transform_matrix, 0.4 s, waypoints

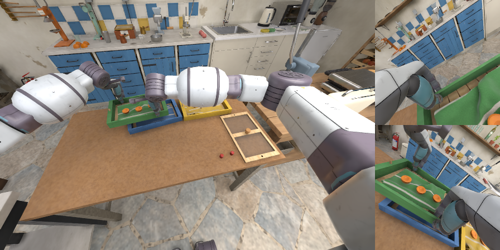R 737 47 111, 0 0 -100, 99 11 0, 2, tips 21 45 153, 29 67 155, 6 68 154. L 902 256 107, 0 0 -100, -99 -11 0, 2, tips 21 -45 153, 29 -68 154, 6 -68 155. Base. Head -12 50. Camera 207 -16 601, 63 -13 -77, -21 -98 0
right matrix: -0.112 0.994 -0.002 0.737 0.994 0.112 -0.003 0.047 -0.003 -0.002 -1.000 0.111; gripper: 0.002; thumb: 0.021 0.045 0.153; index: 0.029 0.067 0.155; middle: 0.006 0.068 0.154
left matrix: 0.108 -0.994 0.001 0.902 -0.994 -0.108 0.000 0.256 0.000 -0.001 -1.000 0.107; gripper: 0.002; thumb: 0.021 -0.045 0.153; index: 0.029 -0.068 0.154; middle: 0.006 -0.068 0.155
base: 0.000 0.000 0.000
head: -0.209 0.873

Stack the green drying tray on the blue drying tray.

right matrix: -0.116 0.993 -0.007 0.738 0.993 0.116 -0.006 -0.003 -0.005 -0.008 -1.000 0.107; gripper: 0.000; thumb: 0.023 0.068 0.144; index: 0.029 0.049 0.148; middle: 0.007 0.060 0.151
left matrix: 0.114 -0.993 0.001 0.900 -0.993 -0.114 0.001 0.208 -0.001 -0.001 -1.000 0.105; gripper: 0.000; thumb: 0.024 -0.069 0.144; index: 0.029 -0.054 0.149; middle: 0.006 -0.060 0.151
